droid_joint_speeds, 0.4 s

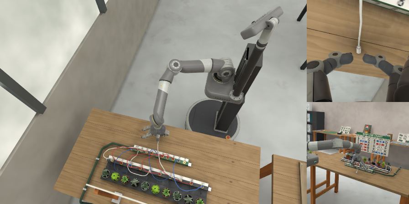R joints -17 75 71 80 133 -87 -73, 436 543 70, 1 3 -100, 98 20 2, 20, tips 0 -22 158, 30 123 159, 0 21 160, -30 125 156. Torso joints 787. Base. Camera 185 1044 1547, 22 -45 -86, -95 -29 -9

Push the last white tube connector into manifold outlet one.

[-0.03, 0.09, -0.03, -0.10, -0.01, -0.02, -0.14, 0.87, 0.000, 0.000, 0.000, 0.000, 0.000, 0.000, 0.000, 0.000, 0.000, 0.000, 0.000, 0.000, 0.000, 0.000, 0.000, 0.000]
